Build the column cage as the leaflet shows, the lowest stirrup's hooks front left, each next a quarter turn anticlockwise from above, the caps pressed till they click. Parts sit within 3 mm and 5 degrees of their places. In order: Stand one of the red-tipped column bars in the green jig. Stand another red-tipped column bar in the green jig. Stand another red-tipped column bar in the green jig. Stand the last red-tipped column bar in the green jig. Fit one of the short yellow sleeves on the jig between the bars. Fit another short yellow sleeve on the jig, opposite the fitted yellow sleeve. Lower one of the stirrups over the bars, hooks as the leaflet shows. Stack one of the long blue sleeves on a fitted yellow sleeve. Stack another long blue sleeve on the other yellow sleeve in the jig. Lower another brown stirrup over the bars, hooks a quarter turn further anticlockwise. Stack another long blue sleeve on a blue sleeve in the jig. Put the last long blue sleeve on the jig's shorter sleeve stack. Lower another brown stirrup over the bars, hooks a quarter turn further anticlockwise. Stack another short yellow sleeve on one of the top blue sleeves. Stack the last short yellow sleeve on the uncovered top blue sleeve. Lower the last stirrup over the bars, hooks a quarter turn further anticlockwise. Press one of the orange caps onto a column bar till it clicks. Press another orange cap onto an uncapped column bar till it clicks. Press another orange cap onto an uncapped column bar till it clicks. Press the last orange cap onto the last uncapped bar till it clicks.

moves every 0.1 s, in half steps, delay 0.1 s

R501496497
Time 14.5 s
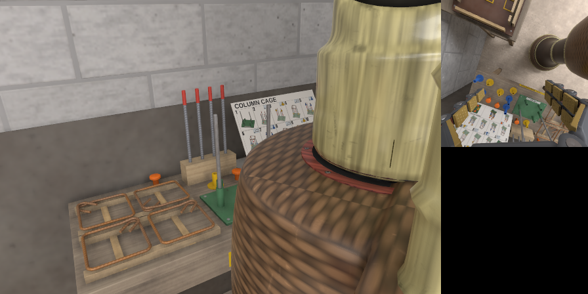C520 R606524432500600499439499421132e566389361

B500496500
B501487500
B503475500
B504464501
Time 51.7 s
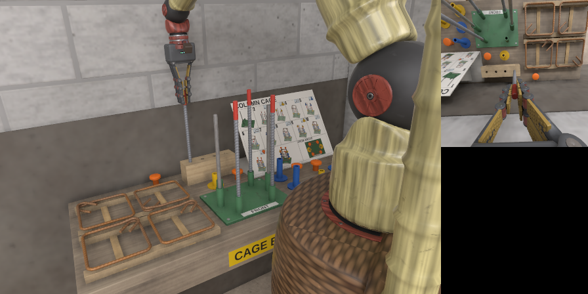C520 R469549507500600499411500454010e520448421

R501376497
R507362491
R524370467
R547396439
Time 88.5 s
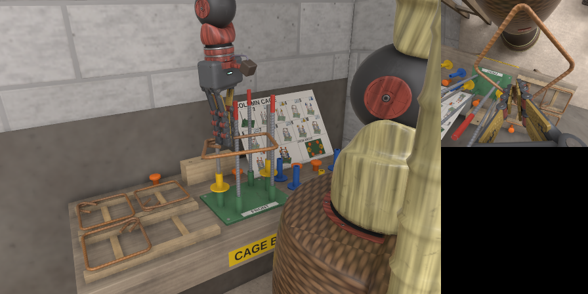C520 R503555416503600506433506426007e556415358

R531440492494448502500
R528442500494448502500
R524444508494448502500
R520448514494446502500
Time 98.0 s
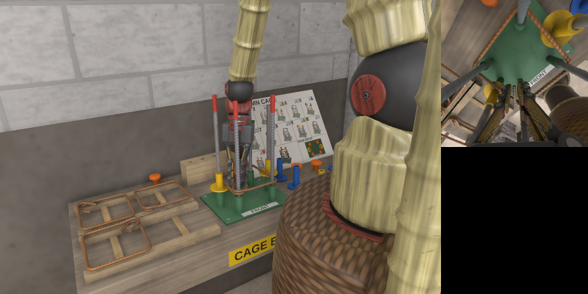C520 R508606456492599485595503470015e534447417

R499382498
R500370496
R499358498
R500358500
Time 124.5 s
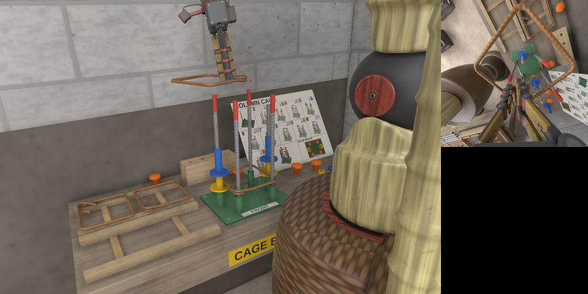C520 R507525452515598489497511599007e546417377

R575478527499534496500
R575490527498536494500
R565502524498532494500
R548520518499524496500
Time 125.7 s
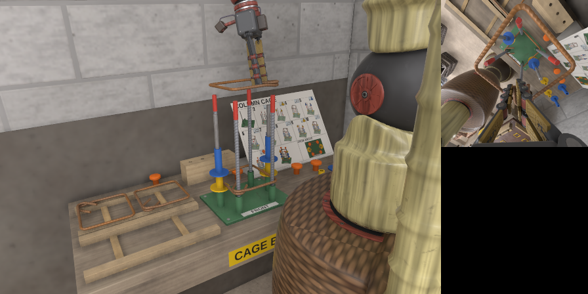C520 R527531461514597482531513594007e550418384

hold
R500496494
hold
hold
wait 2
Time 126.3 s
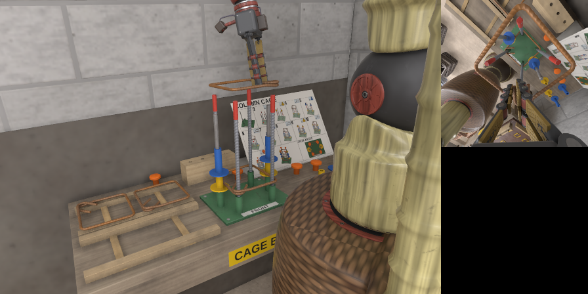C520 R527531460514597482531513594007e550418384

R498510494503500501500
R498522490505498502500
R498528490
R500524494
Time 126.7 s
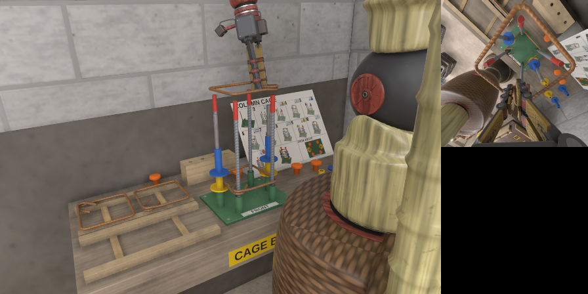C520 R527535459514598484530511595007e550419383

R501524497
R499528498
R501536497
R500548496
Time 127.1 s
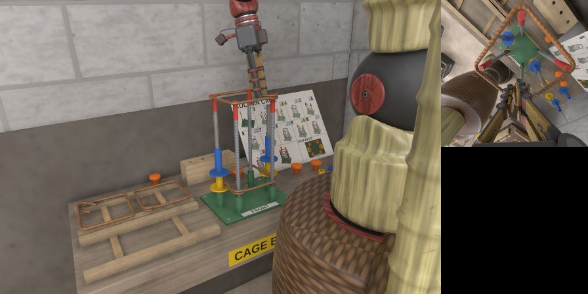C520 R526541459514598484530511595007e549420385

R501564497
R499574498
R500580496
R499574496
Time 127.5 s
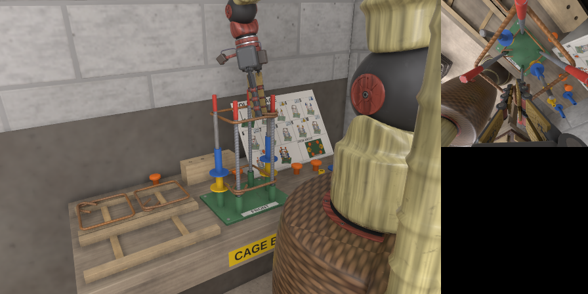C520 R526555459514598484530511595007e547423391

R500564496
R501550497
R500536496
R500524496
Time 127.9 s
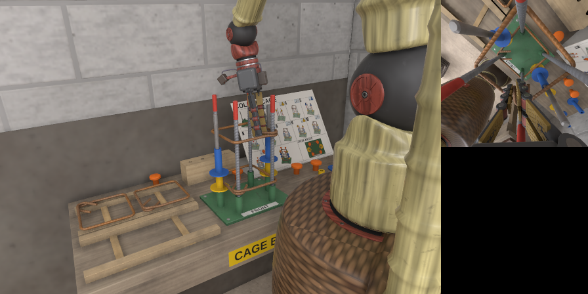C520 R527568459514598484530511595007e544428398

Re491502516
R501500497
hold
hold
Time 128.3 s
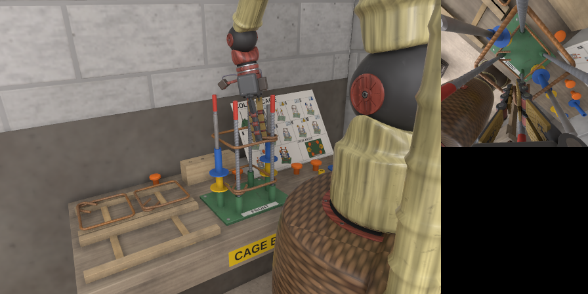C520 R526571459514598484530511595007e543429400

hold
R499506498
R500516500
R502522499
R500520500503500501500
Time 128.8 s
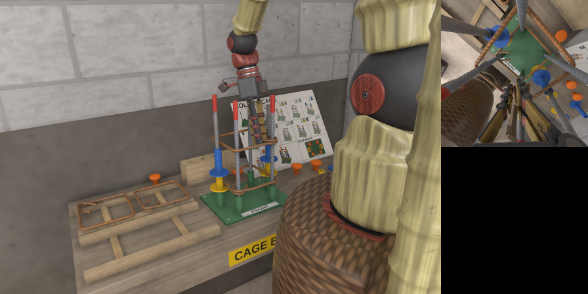C520 R527574459514598484530511595007e543430401

R501526497
R500534496
R501546497
R499552498
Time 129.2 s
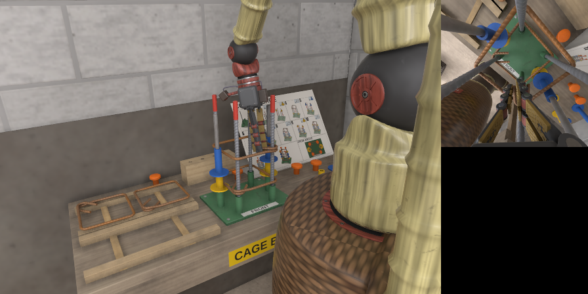C520 R527581459514598485530511595007e542433405

R499552498
R501544497
R500532496
R501520497
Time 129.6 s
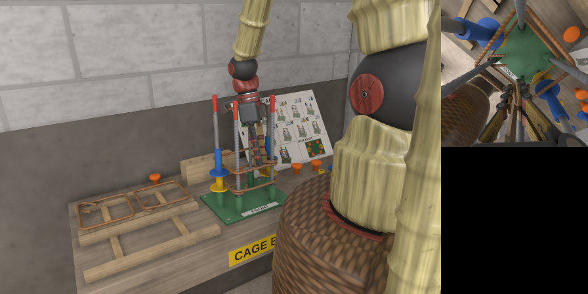C520 R527590459514598484530511595007e539439411

R499508498
hold
hold
R501498497500500500510
R501498497500500500509
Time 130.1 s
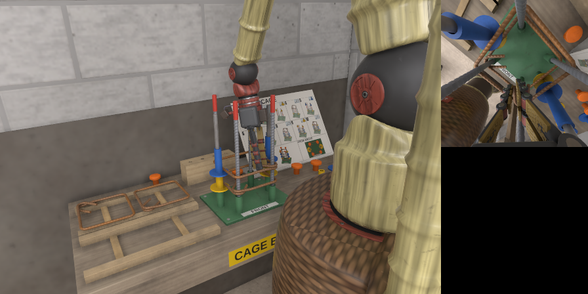C520 R527594459514598485530510595007e539440412

hold
hold
hold
hold
hold
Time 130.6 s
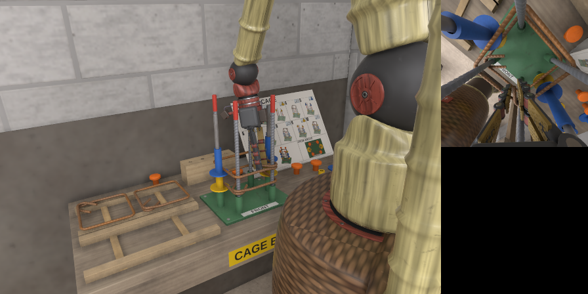C520 R527594459514598485530511595014e539441413

hold
R501460497
R501422497
R499384498
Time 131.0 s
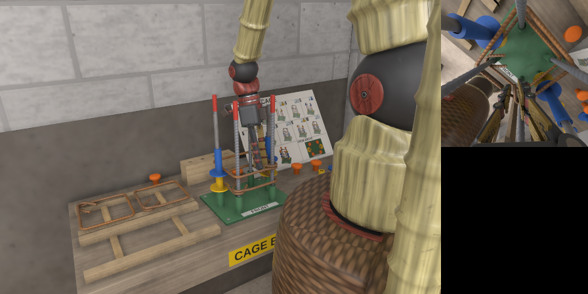C520 R527590459514598485530510595016e539439412

R500370496
R501358497
R502356499
R502358499
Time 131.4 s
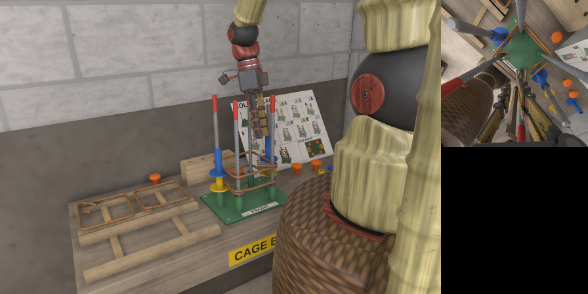C520 R527564459513598486530510595016e544428398

R502358499497500499522
R504358500498496501500
R516366507501490502500
R544412526505470507500
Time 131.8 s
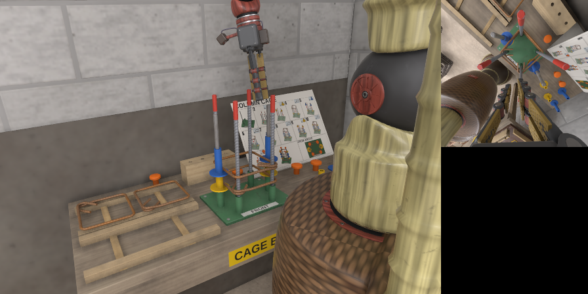C520 R527537460513598486528510596016e550419384

R573468545509448512500
R590520560513434512500
R593548563517430511500
R592564561520430507500
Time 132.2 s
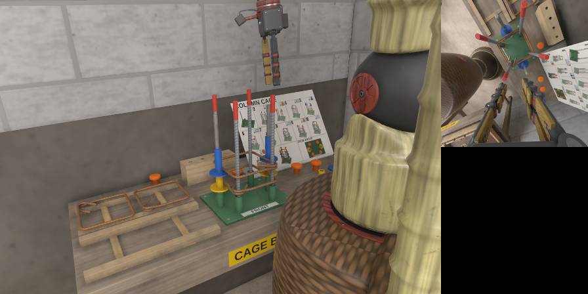C520 R541532469508600497492504600038e555416379

R592568559522430507500
R592568559523430504500
R593568558523430499500
R592568559526432496500
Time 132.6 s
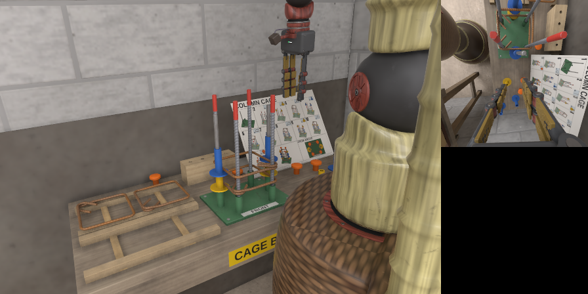C520 R559546482500599513447489584038e560419385

R589566558528434494500
R586564555527438492500
R584560551526440490500
R582560550527444487500
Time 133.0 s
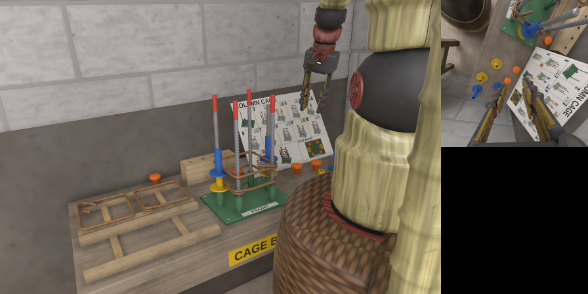C520 R577560493494596528416480550038e568425394

R579558549527446487500
R579560549528446485500
R579562549530446482500
R579572549530448482500
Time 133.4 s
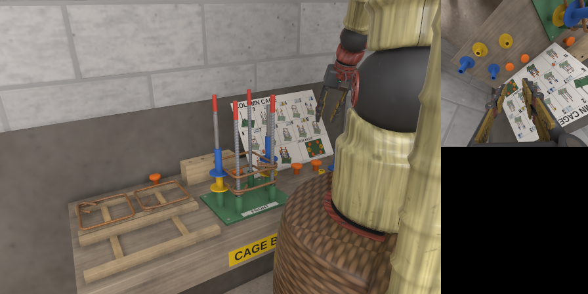C520 R592572504488591541402482512038e577435403

R579582549529448480500
R568590542527456481500
R551588532522468485500
R528578517515482490500
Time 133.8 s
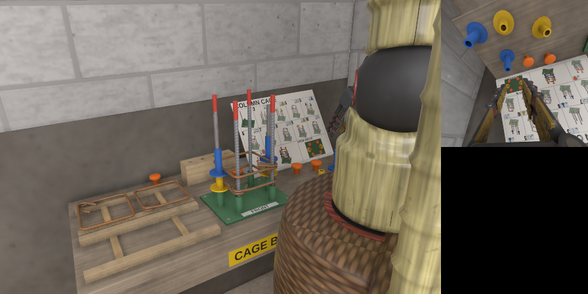C520 R606587513483585550402493479038e587455409

R513558506509492495500
R504536499
R501514497504500499500
hold
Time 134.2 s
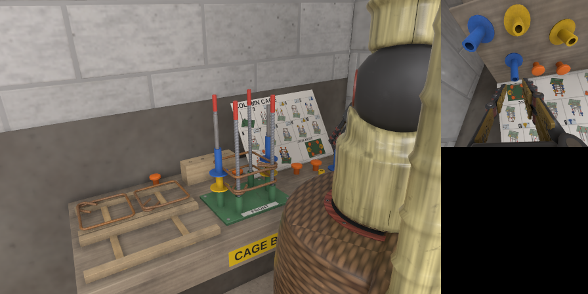C520 R609601515482582554404499471038e590468412

hold
R499498498500500500500
hold
R500500500
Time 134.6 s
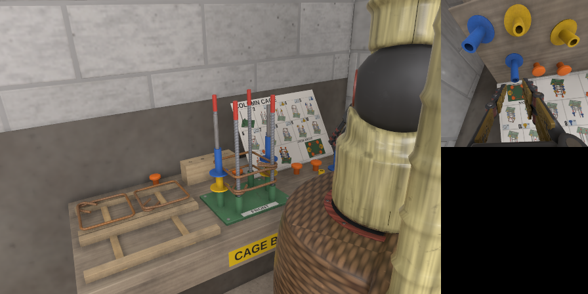C520 R609601515483582555404499471038e590469411

R498516501
R495536504
R494552502
R498550501500500500462
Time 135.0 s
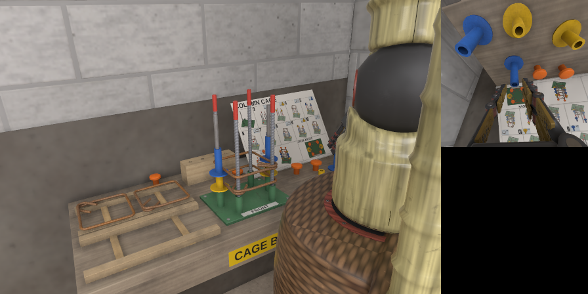C520 R609606516482582555404499471038e590472413

R499542496
R500530496
R501512497
hold
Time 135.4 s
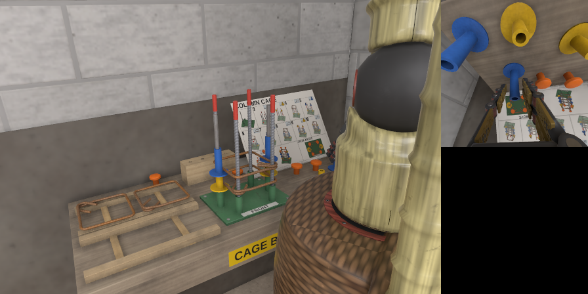C520 R609615516482582554405499470037e591479415

hold
hold
hold
R501460497
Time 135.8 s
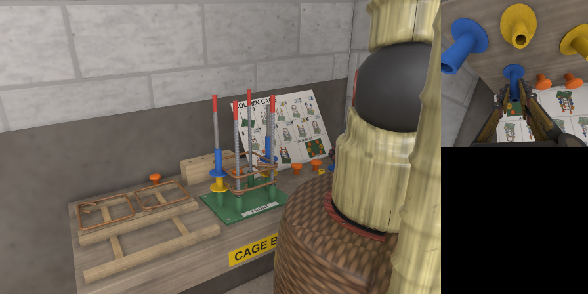C520 R609615516482582554404499471020e591479415

R499420498
R497374499
R492360490500496500500
R485350489497492499500
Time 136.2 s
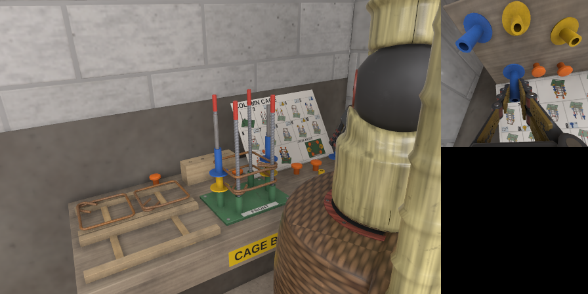C520 R608599516483582555404500471020e590470412

R477352485496488500500
R460360479495480498500
R445368470494474496500
R425382456494466496500
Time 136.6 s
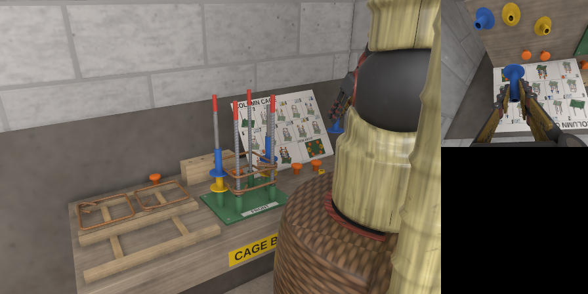C520 R602571513479583551408500461020e585450403

R411394449492458497500
R400408440493452498500
R395412440493450498500
R392418437496448500500
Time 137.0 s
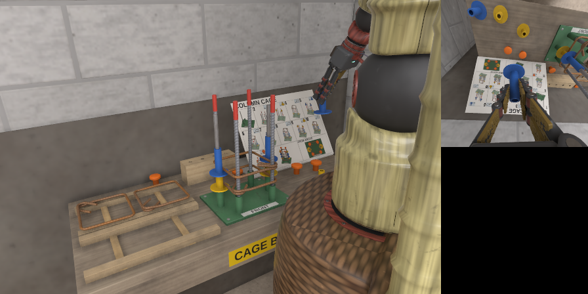C520 R587554504470586542420501441020e577438393

R393416439496448501500
R392418437498448505500
R392418437500448506500
R389424436502446510500
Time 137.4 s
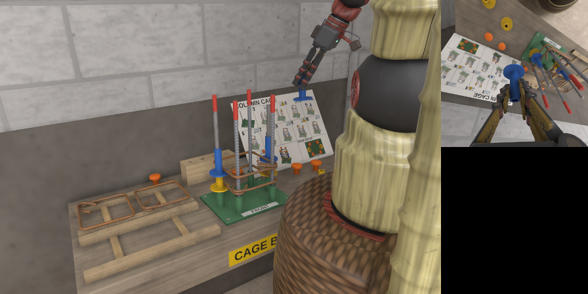C520 R563537491457587525448499415020e570431383

R389432436502448512500
R400464442502454512500
R419500452504462511500
R452526469504476509500
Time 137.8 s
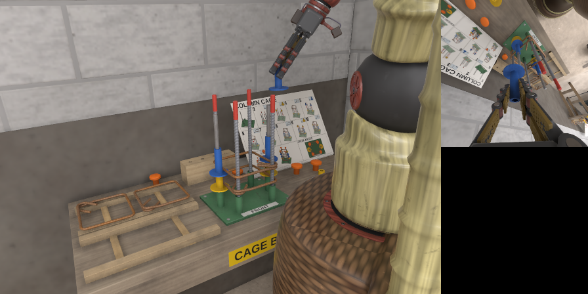C520 R543527480446583511478499402020e566428377

R479532485502488506500
R495522493
hold
hold
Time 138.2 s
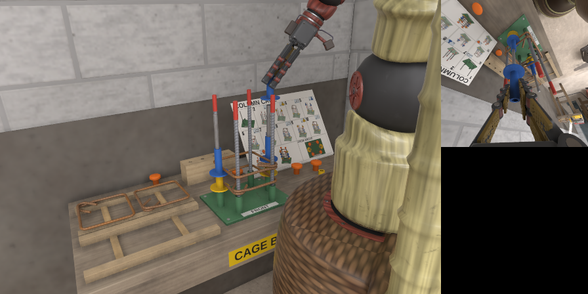C520 R538533477442581508486500401020e566430379

hold
hold
R497508497
R493520498
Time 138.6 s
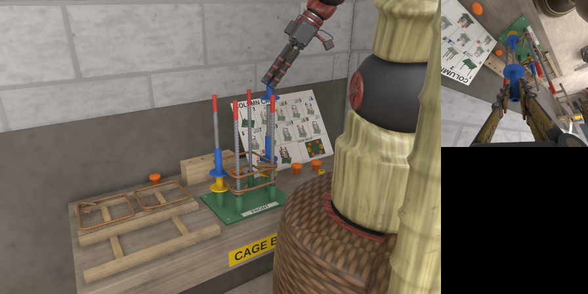C520 R538533477443582508486500401020e566430379

R495526498498500501500
R499524496
R500530496
R500540496
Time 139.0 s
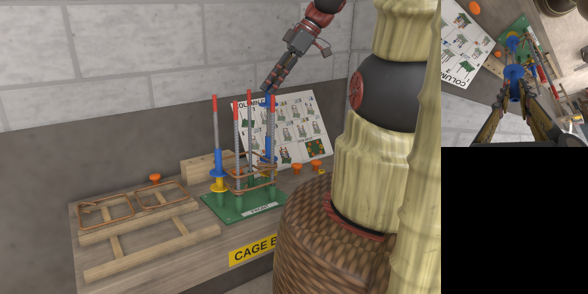C520 R537539477442581507486499401020e566431381

R501560497
R501574497
R501582497
R501572497
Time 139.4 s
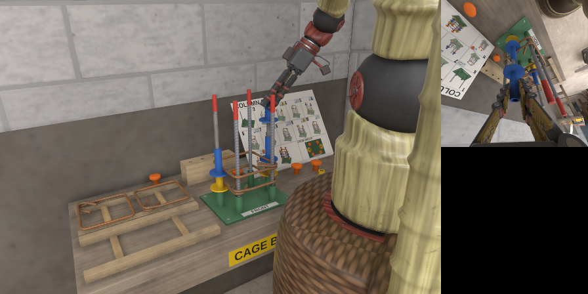C520 R537553477442581507487498401020e566435387

R500554496
R502532495
R500512496
R501502497
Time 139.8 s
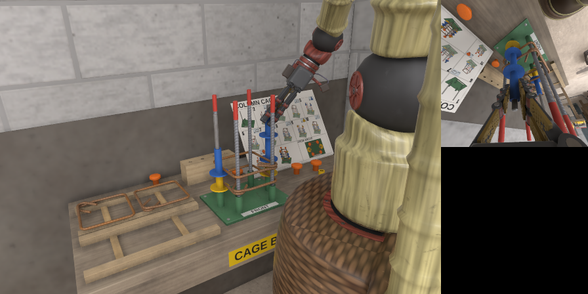C520 R537563477442581507486499401020e567440392

hold
hold
hold
R500496496500500500518
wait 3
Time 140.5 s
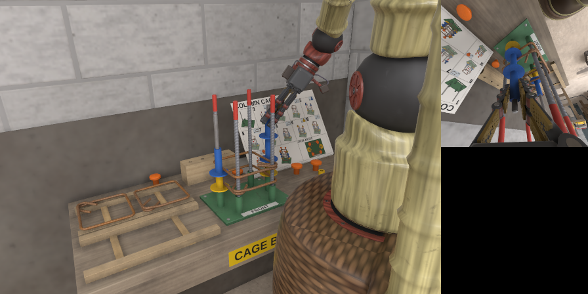C520 R537564477443582507486499401020e567440392

hold
hold
hold
hold
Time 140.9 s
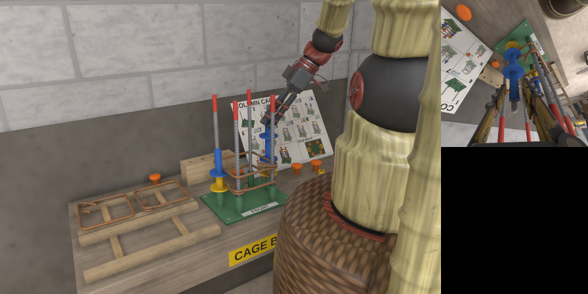C520 R537564477442581507486499401038e567440392

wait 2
R530478495
R565460490
R600446491500504500500
R619452492499508498500
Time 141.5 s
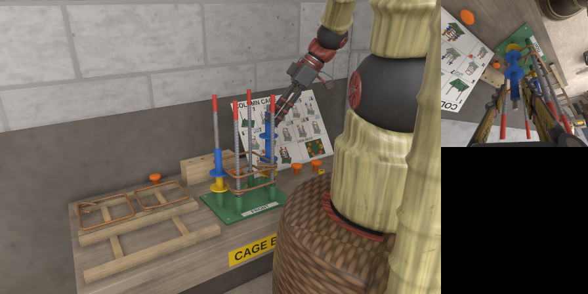C520 R542560477442581507486499401038e569439390

R631474505499516496500
R633502517498522494500
R631530528498528494500
R627544534498534494500
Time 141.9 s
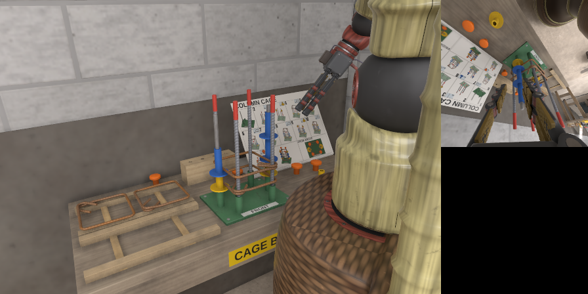C520 R567555477444582512476499403038e576437389

R623552536498536494500
R621554536500538496500
R623556536502538495500
R623558536503538497500
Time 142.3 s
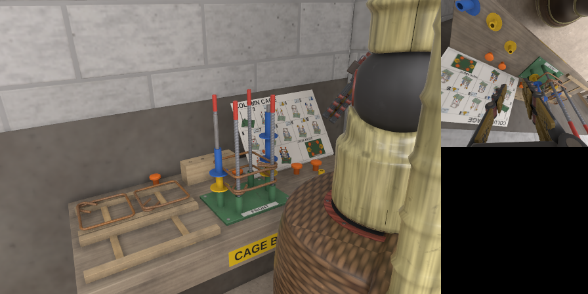C520 R592565485450584523455498411038e586443396

R621558536504538499500
R619564535504538500500
R612570534504536500500
R601580529504534500500
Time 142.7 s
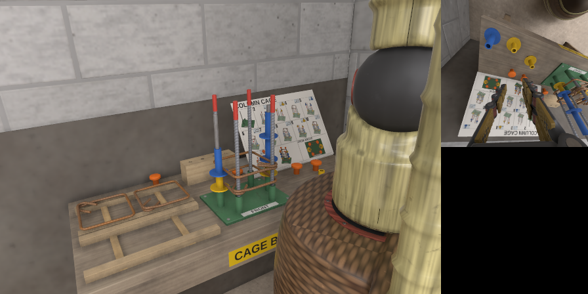C520 R616577493458583536434499425038e598453402

R578582523504526500500
R555580515503518501500
R528566506502510499500
R511550500
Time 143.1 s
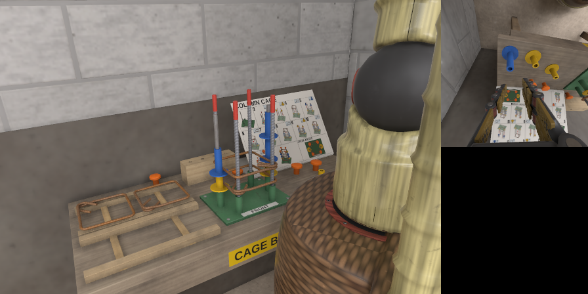C520 R632594498463582544422498437038e609465408

R501526497
hold
hold
R499498498
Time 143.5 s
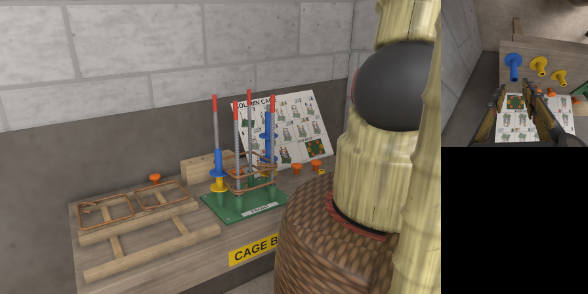C520 R634601499464582545421499439038e610470410

hold
hold
R498518501
R497538503
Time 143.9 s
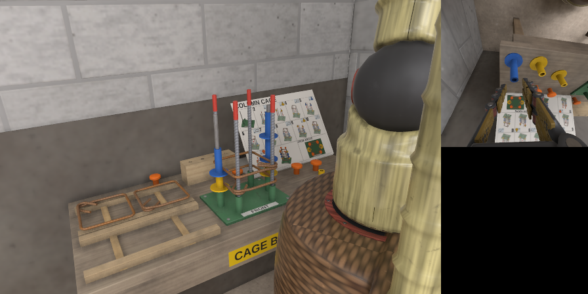C520 R634601499465582545421499439038e610470410

R496556501
R498552501502502499462
R499542496
R499528496
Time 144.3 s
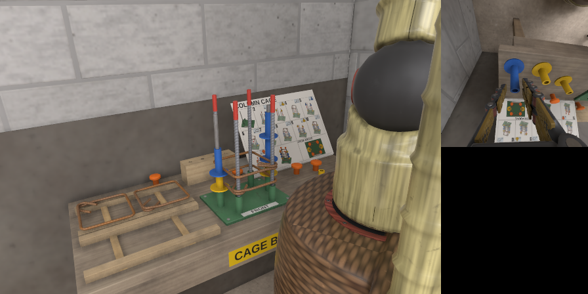C520 R633611500465582545420499439038e612477413

R501512497
hold
hold
hold
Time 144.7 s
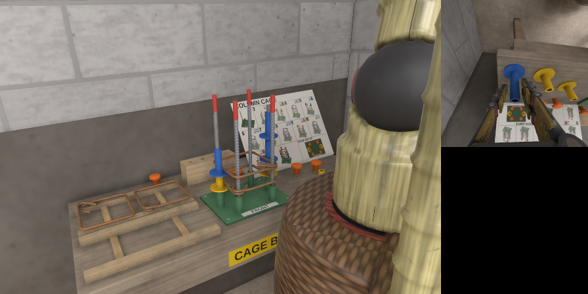C520 R633615499465582546420500440031e613480414

hold
hold
R492462495500502500500
R479424491497506499500
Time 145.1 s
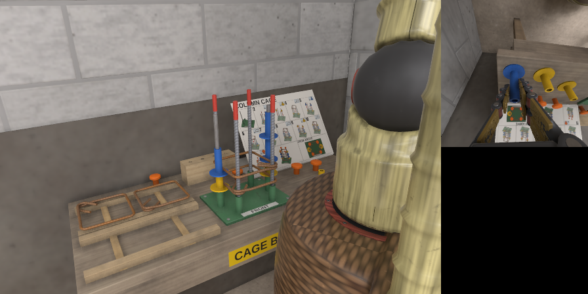C520 R633615499465582546420500440021e613480414

R458388486497512497500
R433380477493518498500
R416380472491522499500
R410382473491524499500
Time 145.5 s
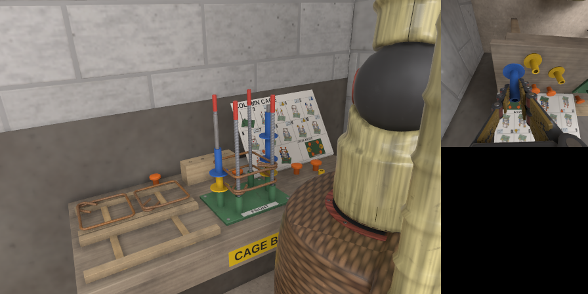C520 R626598496470583546416499446019e603464407

R407386472492524501500
R407386472494524500500
R409388471494524500500
R409388471494526500500
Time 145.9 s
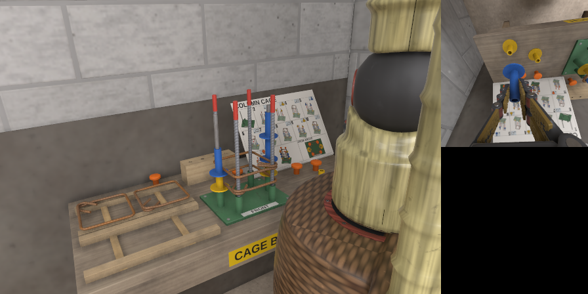C520 R608576491479586546408498462019e585443393

R407388470494526500500
R405390470496526500500
R402396469496526500500
R402402467496528500500
